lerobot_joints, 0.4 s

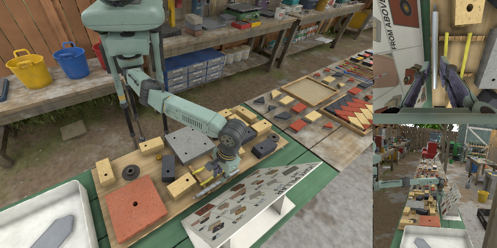R joints -15 105 -109 35 -66 91 113, 823 367 93, 0 1 -100, -91 -42 0, 23. Torso joints 618. Base. Camera 1146 185 715, -70 9 -70, 12 99 1
{"j1.pos": -14.7, "j2.pos": 104.5, "j3.pos": -108.9, "j4.pos": 35.2, "j5.pos": -66.2, "j6.pos": 91.1, "j7.pos": 113.0, "grip.pos": 19, "t1.pos": 617.7, "forward.pos": 0.0, "left.pos": 0.0, "turn_left.pos": 0.0}

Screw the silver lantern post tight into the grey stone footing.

{"j1.pos": -14.8, "j2.pos": 101.8, "j3.pos": -109.8, "j4.pos": 36.0, "j5.pos": -67.2, "j6.pos": 88.7, "j7.pos": 113.6, "grip.pos": 19, "t1.pos": 617.7, "forward.pos": 0.1, "left.pos": 0.0, "turn_left.pos": 0.0}
